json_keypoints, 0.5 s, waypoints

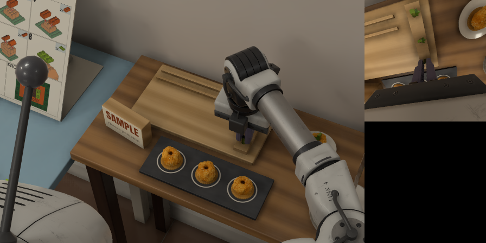R 760 75 828, 9 1 -100, 13 -99 0, 8. Camera 88 -256 1840, 50 36 -79, 56 -83 -3
{"arm": {"points": [750.0, 73.3, 947.4, 758.6, 88.5, 827.8, 762.3, 60.9, 827.8]}}

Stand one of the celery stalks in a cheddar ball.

{"arm": {"points": [730.2, 60.2, 975.5, 738.9, 75.2, 856.0, 742.5, 48.3, 856.0]}}
